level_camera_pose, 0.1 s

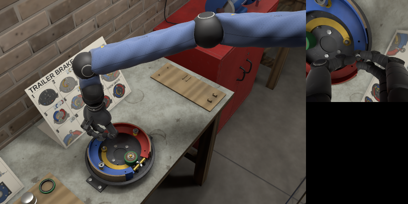R -220 1064 773, 0 100 -1, -90 0 44, 5, tips 0 -15 158, 15 16 160, -15 8 159. Base. Camera 1140, -1 74 67, 100 1 0
R445766443500600499410500544005t500500500i500500500m500500500 B500500500

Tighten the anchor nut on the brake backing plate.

R445766443500600500409500542000t500505497i500494497m500499499
